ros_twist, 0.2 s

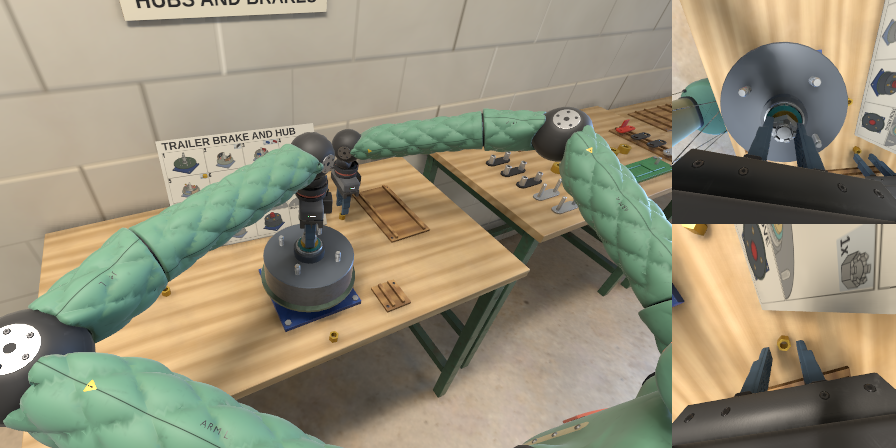R 903 49 47, 0 0 -100, 100 -5 0, 35. L 677 239 179, 0 0 -100, 96 -29 0, 29. Base. Camera 99 456 757, 68 -33 -66, -39 -92 6

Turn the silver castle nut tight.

right_twist: {linear: {x: 0.000, y: 0.000, z: 0.000}, angular: {x: 0.00, y: 0.00, z: 0.00}}
right_gripper: {position: 0.035}
left_twist: {linear: {x: 0.000, y: 0.000, z: 0.000}, angular: {x: 0.00, y: 0.00, z: -2.02}}
left_gripper: {position: 0.000}
cmd_vel: {linear: {x: 0.000, y: 0.000}, angular: {z: 0.00}}
